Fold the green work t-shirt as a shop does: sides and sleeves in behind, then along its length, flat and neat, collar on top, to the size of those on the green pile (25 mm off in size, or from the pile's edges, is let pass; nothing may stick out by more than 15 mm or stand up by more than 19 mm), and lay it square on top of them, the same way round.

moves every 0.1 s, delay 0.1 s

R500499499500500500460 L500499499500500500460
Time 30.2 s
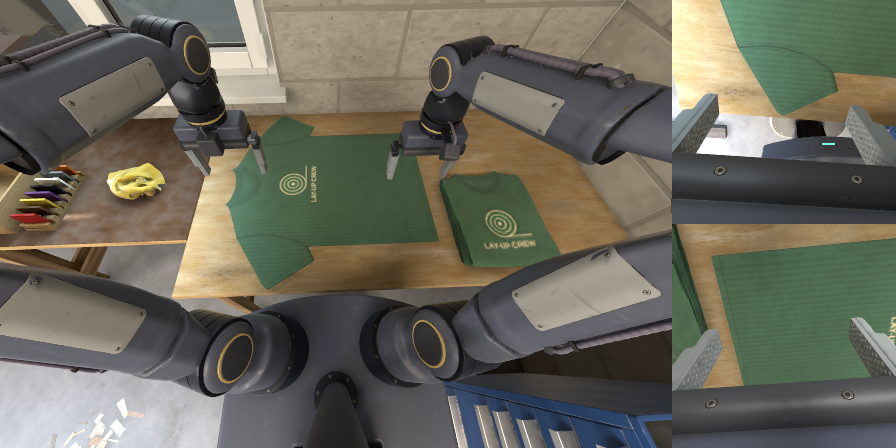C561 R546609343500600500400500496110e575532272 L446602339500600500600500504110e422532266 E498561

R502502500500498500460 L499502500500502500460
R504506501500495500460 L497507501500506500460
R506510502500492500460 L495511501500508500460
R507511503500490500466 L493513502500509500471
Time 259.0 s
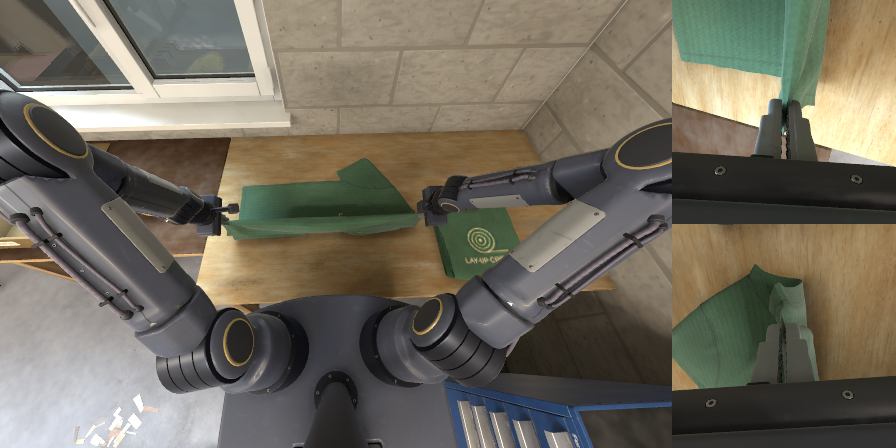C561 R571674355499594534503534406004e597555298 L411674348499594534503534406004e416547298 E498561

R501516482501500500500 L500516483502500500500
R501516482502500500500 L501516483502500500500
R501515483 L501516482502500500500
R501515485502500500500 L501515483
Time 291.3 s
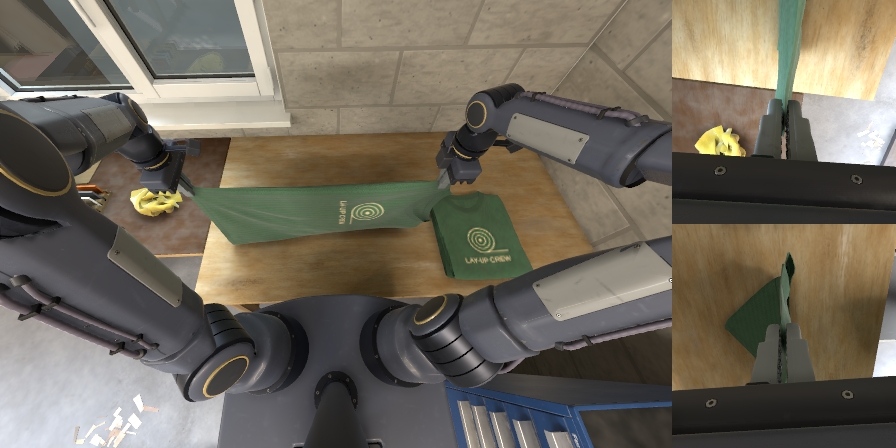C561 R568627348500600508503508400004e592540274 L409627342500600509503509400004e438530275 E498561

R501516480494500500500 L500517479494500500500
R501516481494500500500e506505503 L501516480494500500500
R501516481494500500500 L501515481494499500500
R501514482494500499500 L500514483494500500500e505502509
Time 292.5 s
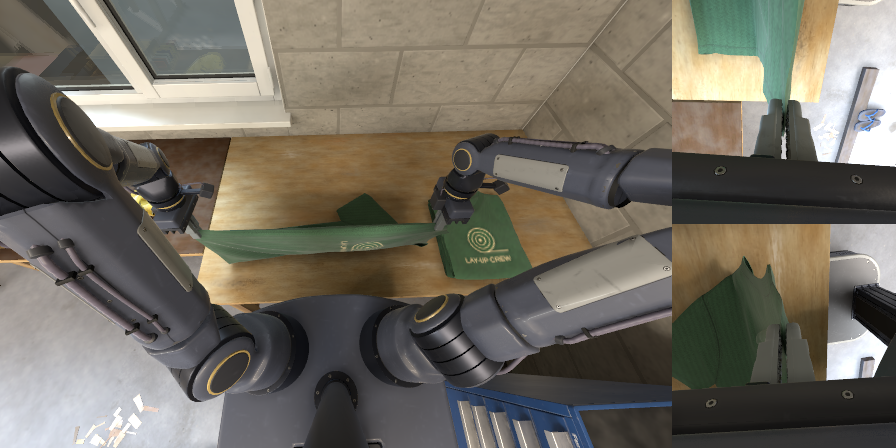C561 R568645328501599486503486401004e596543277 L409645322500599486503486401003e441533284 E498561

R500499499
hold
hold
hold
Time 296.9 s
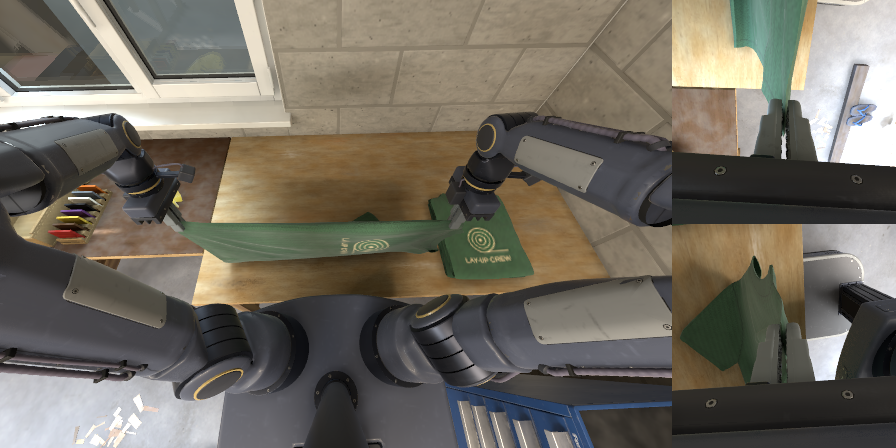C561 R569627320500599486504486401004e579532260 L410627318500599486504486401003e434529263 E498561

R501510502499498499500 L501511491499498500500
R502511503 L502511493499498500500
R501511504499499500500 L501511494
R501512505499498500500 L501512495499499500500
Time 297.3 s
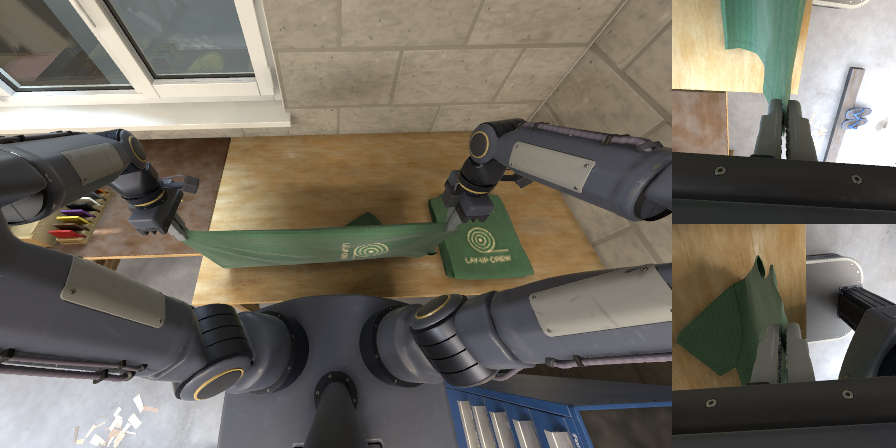C561 R569632321501599485506485401004e584535264 L410632315501599485506485401003e434529264 E498561

R502513507 L502513496499498500500
R502513509500499500500 L502514497499498500500
R501514510499499500500e520516520 L501514498
R500515511 L500514498499499500500
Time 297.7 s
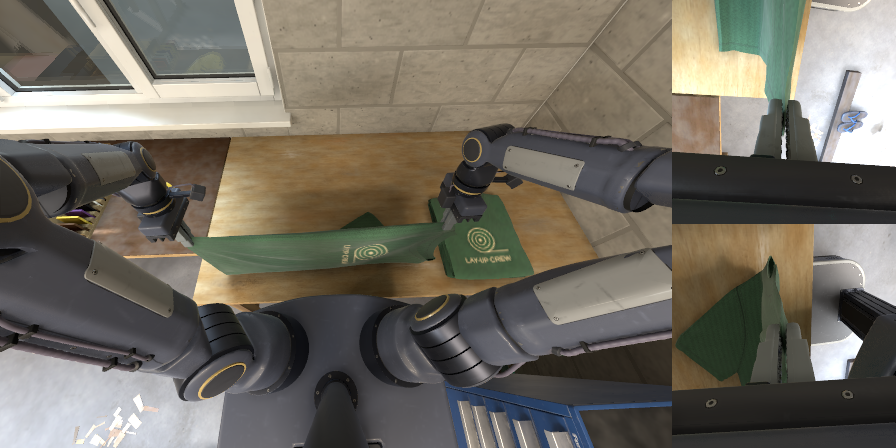C561 R569638325501599484508484402004e591539271 L411638313501599483509483402003e436529269 E498561

R500515512499499499500 L500515502
R499515513498499499500 L499515508499500500500
R499516514 L498515512498500500500
R499516515498500500500 L498516515498500500500e509512535
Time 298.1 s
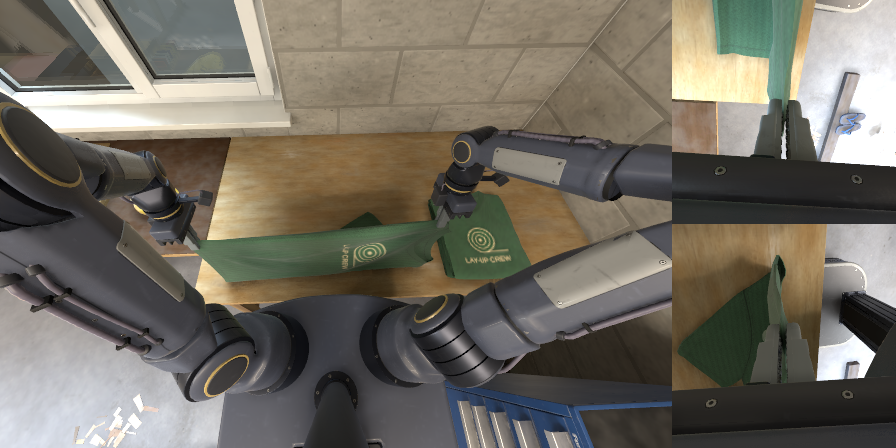C561 R569644330502598482509482402004e598547281 L411644314502598482509482402003e439531279 E498561

R499515515 L498516516498500500500e507513533
R499516515498500500500 L499516515e504514530
R498516515 L498516515499500500500
R498516515499500499500 L498516515499500500500
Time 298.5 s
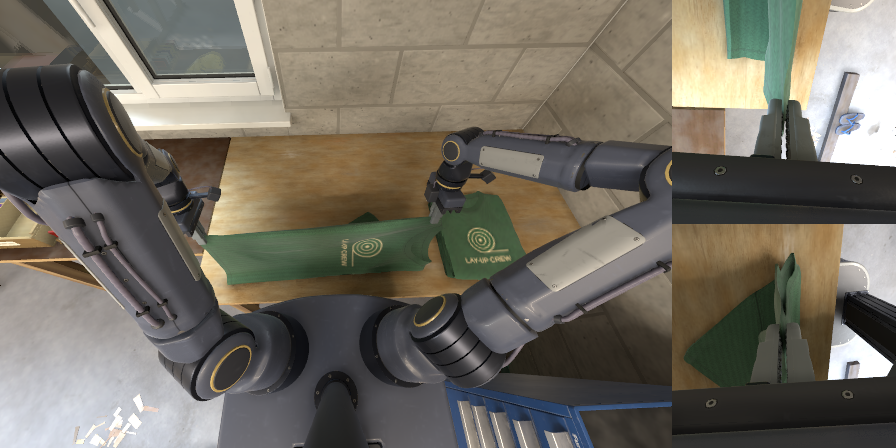C561 R569652337501598478509478403004e602555292 L410652322502598478509478403003e442537293 E498561

R499516516499500499500 L498516515498500499500
R499516515498500500500 L498516515
R498515515498500500500 L498516515499500500500
R499515515 L498516515499500500500
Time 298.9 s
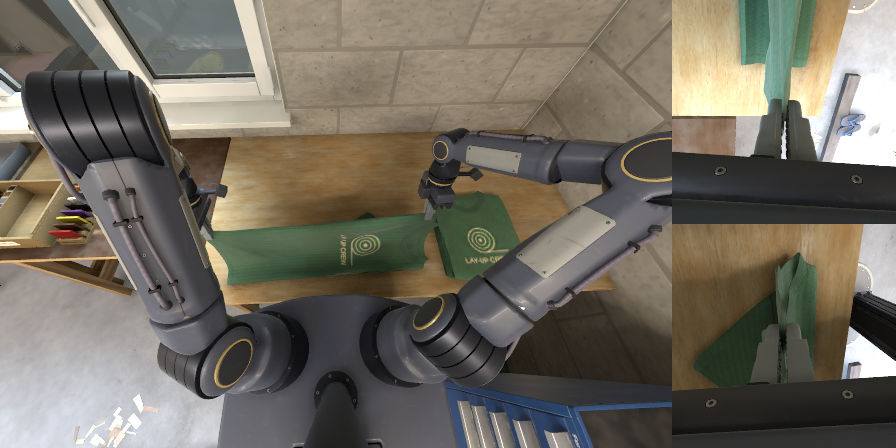C561 R568660345502597476509476403004e603563301 L410659329503597476509476403003e442543304 E498561

R498516516499500499500 L498516516498500500500
R498516516 L497516517
R498515516499500500500 L497516517499500500500e502520520
R499515515498500500500 L498515515499499500500
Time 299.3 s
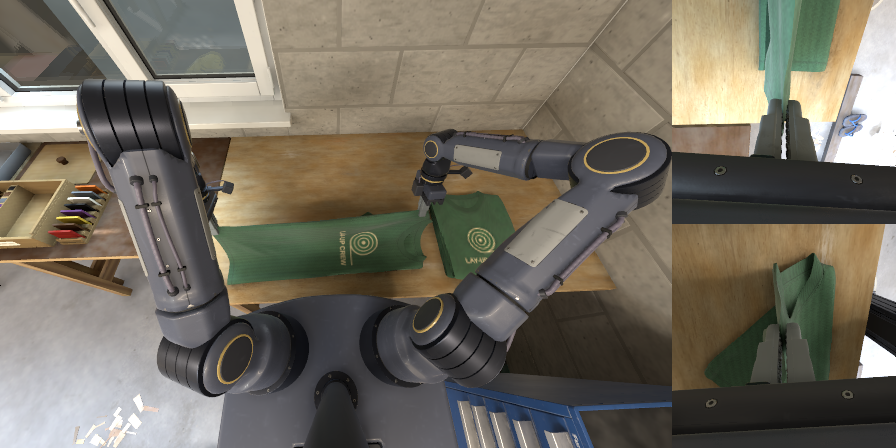C561 R567667352502596474509473404004e602570310 L409667336503596474509473404003e441551313 E498561

R498516516 L498515515498500500500
R498515516499500499500 L498516516
R498515515499500499500 L498516515499500500500
R499515514499500500500 L498515514499500500500
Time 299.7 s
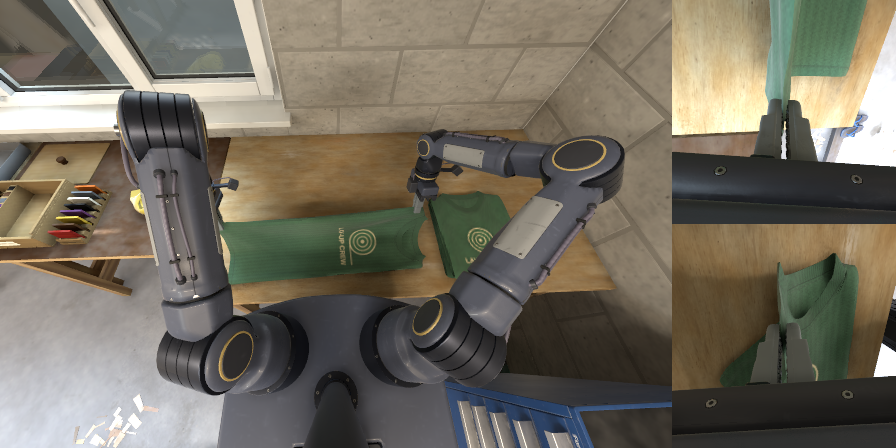C561 R567673358502596471509471405004e599578317 L408673343503596471509471405003e441560320 E498561

R499515514499499500500e495522514 L498514514499500500500
R499514515499500500500 L498515515499500500500
R499514514499500500500 L498515515499500500500
R499514514499500499500 L498514514498500500500
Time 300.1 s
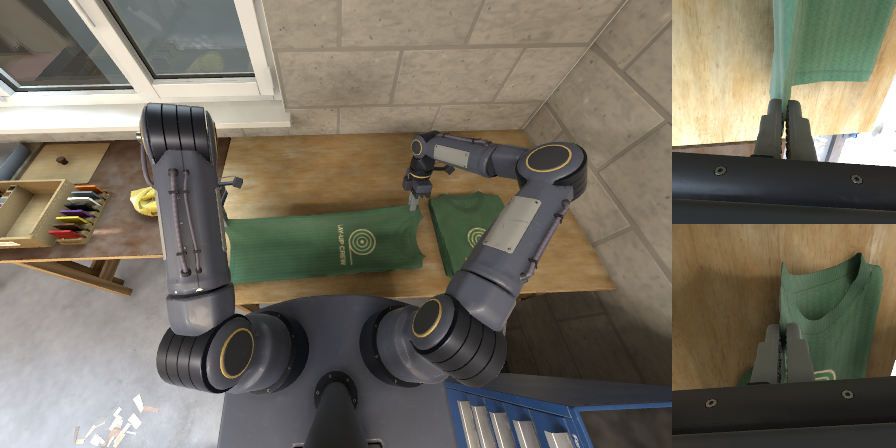C561 R566681366502595469509469405004e597587323 L408681351503595469509469405003e440568326 E498561

R498514514499500499500 L498513513
R498514513499500500500 L498514513499500500500
R499512513499500500500 L499513513499500500500
R499512513499500500500 L499513512
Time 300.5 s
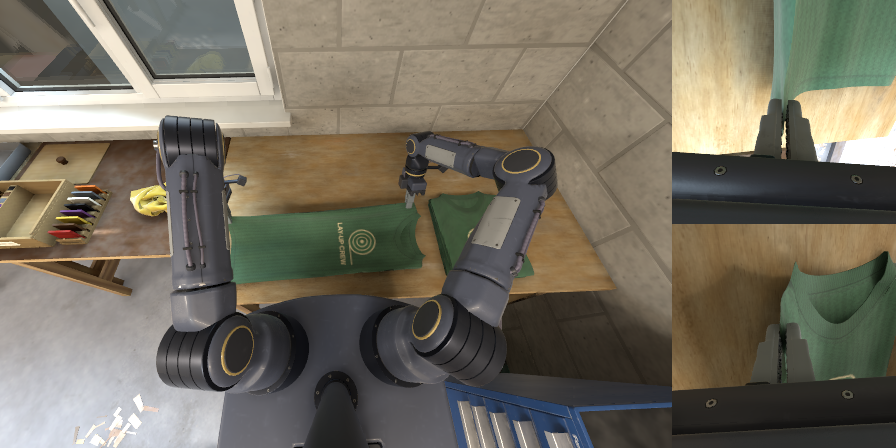C561 R565688372503594467509467406004e592595328 L407688357503594467509467406003e439577330 E498561

R499513512499500500500 L498512512499500500500
R499512511499500499500 L498512512e499524508
R499511511499500499500 L499512511499500500500
R499511511 L499511510
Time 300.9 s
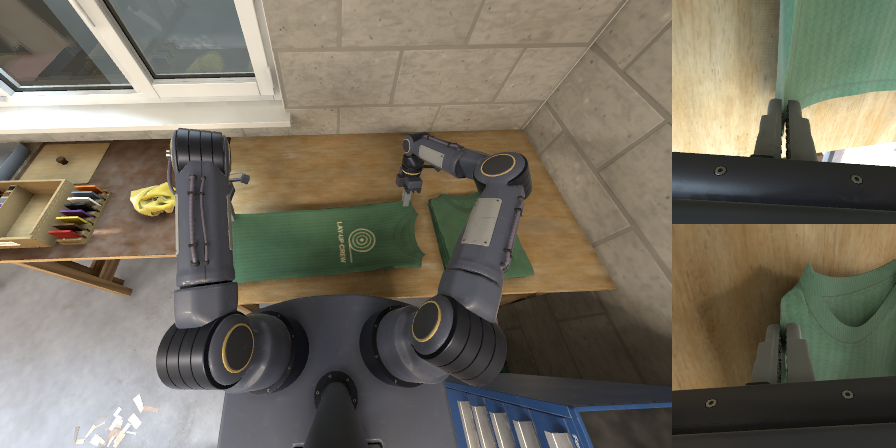C561 R565694378503594465508465407004e587603332 L407693363504594465509465407003e438587334 E498561

R499510510 L498510510499500500500
R499509509499499500500 L498509510
R499509509 L499509509
R499509509499500499500 L499509508499500500500
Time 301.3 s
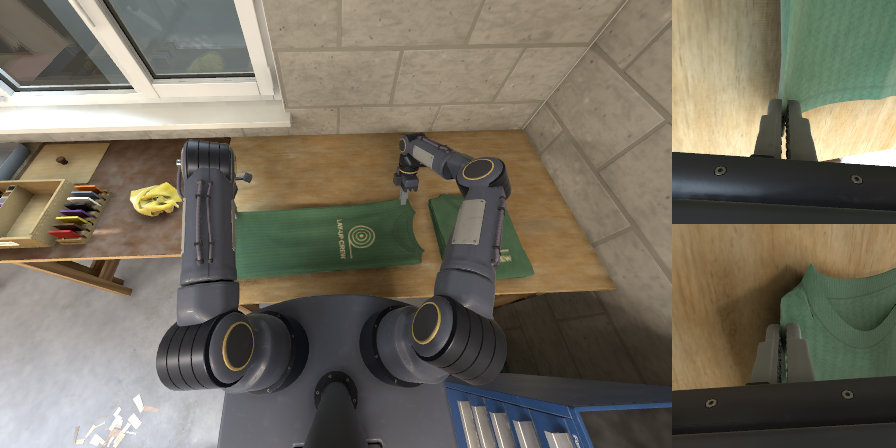C561 R565698383503593464509464407004e581609336 L406698368504593464509464407003e436595336 E498561

R500508508 L499508508
R500507507 L499507507
R500504503500500500500 L500504503
hold
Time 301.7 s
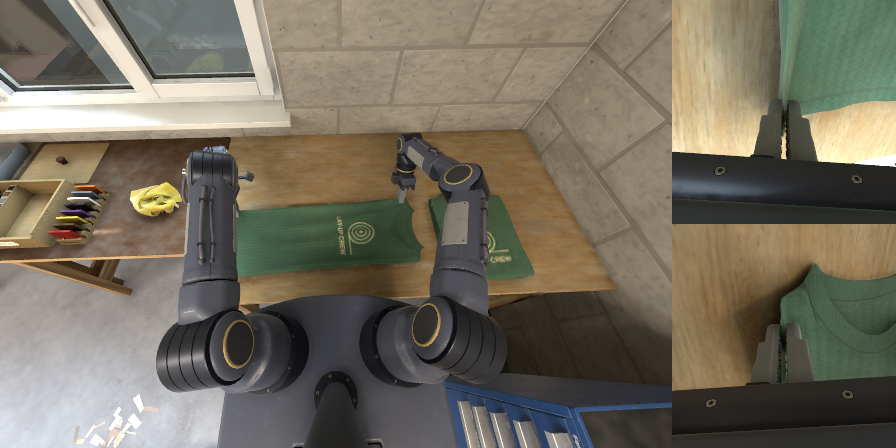C561 R564702387503593463508463408004e575616338 L406702372504593463509463408003e434602336 E498561

L500499499
hold
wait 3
R500499499500500500522 L500499499500500500523
hold
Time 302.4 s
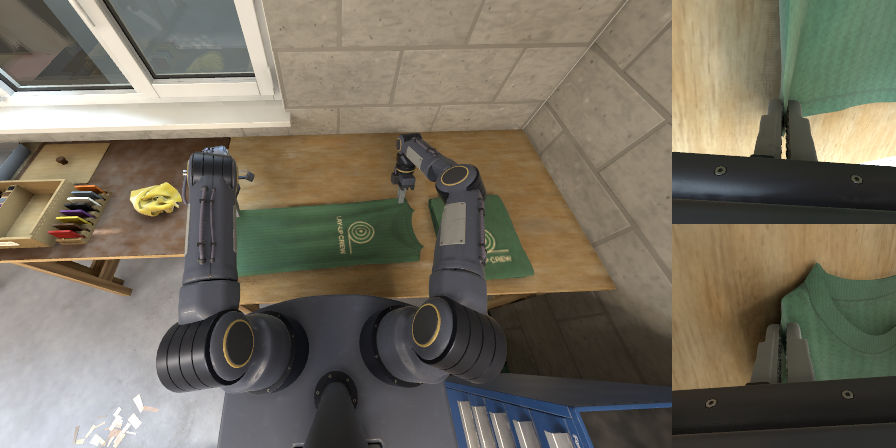C561 R564703387503593463508463408004e574617338 L406702372504593463509463408003e434603336 E498561

hold
hold
hold
hold
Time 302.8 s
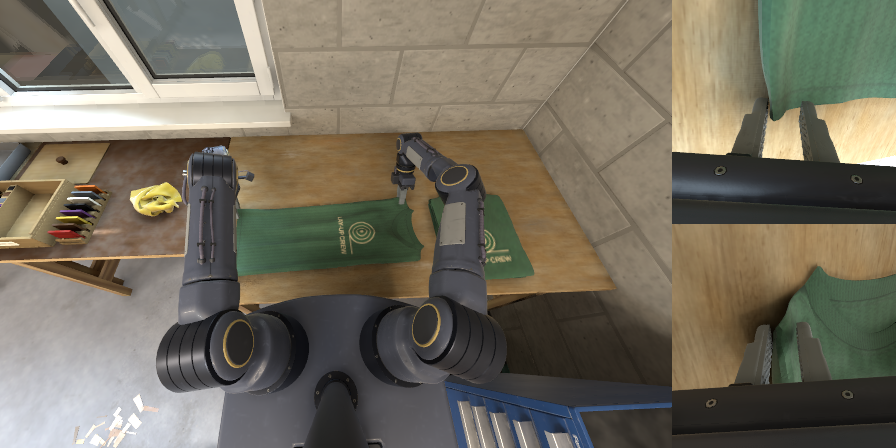C561 R564703388503593463508462408027e574617338 L406702372504593463509463408026e434603336 E498561

R500499498
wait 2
R500498499 L500498499
R500496500 L500496500
R499492502 L500493501
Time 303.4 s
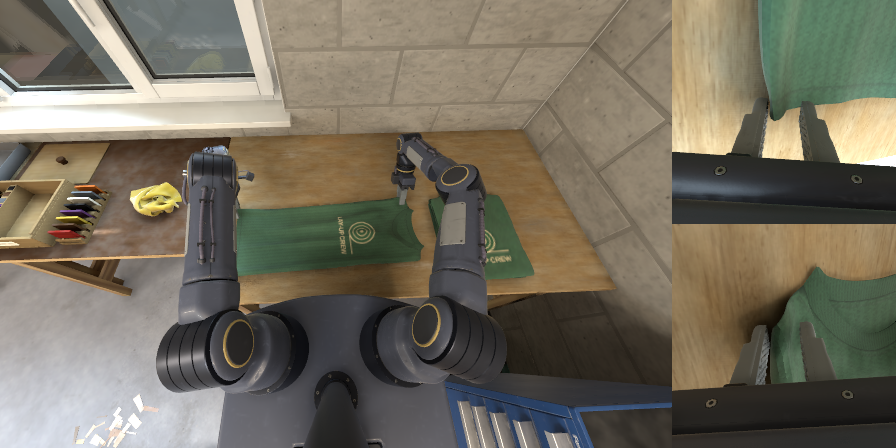C561 R564702387503593463508462408026e574617338 L406702372504593463509463408026e434603336 E498561

R499489503 L500489503
R500485504 L499485505
R500481505 L499481506
R499479503 L500480503
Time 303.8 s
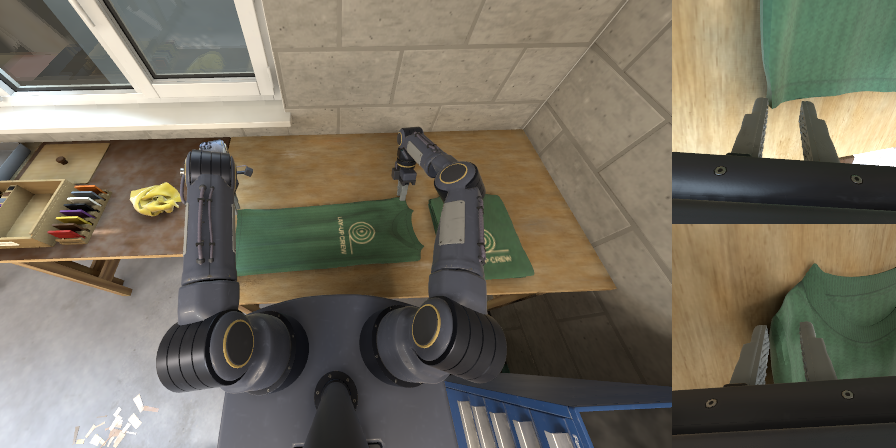C561 R564698389503593462508462408026e573615338 L405698374504593463509463408026e434601336 E498561

R499480500 L500480500
R500487498 L500486499
hold
hold
